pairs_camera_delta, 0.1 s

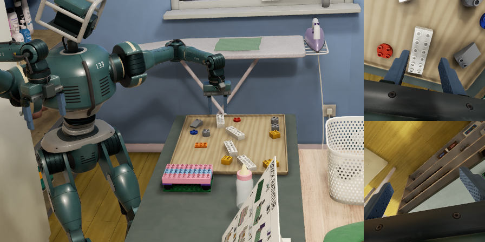R -405 -8 1647, 7 92 39, 62 -35 70, 110. L 149 -45 2273, 7 92 39, -100 4 6, 49. Base. Camera 945, -7 -91 -40

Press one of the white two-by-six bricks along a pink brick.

R: position x=+0 y=+0 z=+0 | L: position x=+0 y=+0 z=+0
